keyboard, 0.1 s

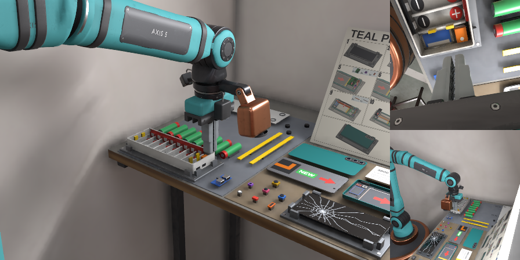R 24 472 948, 0 100 0, 66 0 75, 3. Camera 1337, -1 41 91, 100 2 0

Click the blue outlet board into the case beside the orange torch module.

> d5 f2 s13 z40
